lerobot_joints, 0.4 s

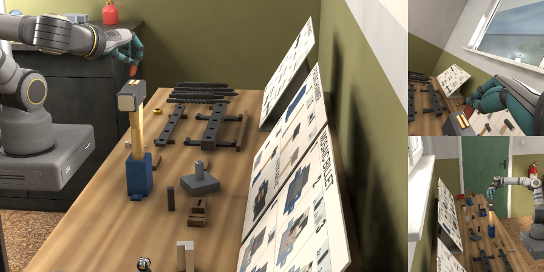R joints -69 -43 -93 88 27 80 -65, 392 -158 1095, 14 59 -79, 71 50 50, 0, tips 13 40 103, 21 38 104, 3 46 105. Torso joints 456. Camera 727 -1342 1396, -14 92 -36, 99 14 -2
{"j1.pos": -69.0, "j2.pos": -43.1, "j3.pos": -93.1, "j4.pos": 88.2, "j5.pos": 27.3, "j6.pos": 80.1, "j7.pos": -65.4, "grip.pos": 0, "thumb_x.pos": 13.2, "thumb_y.pos": 39.7, "thumb_z.pos": 102.7, "index_x.pos": 21.2, "index_y.pos": 38.0, "index_z.pos": 104.2, "middle_x.pos": 2.6, "middle_y.pos": 45.7, "middle_z.pos": 105.2, "t1.pos": 455.6}

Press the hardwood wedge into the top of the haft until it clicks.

{"j1.pos": -76.9, "j2.pos": -52.4, "j3.pos": -94.9, "j4.pos": 81.9, "j5.pos": 25.6, "j6.pos": 87.7, "j7.pos": -71.5, "grip.pos": 0, "thumb_x.pos": 15.1, "thumb_y.pos": 53.4, "thumb_z.pos": 95.9, "index_x.pos": 16.9, "index_y.pos": 30.5, "index_z.pos": 101.0, "middle_x.pos": 3.6, "middle_y.pos": 38.4, "middle_z.pos": 101.2, "t1.pos": 455.6}
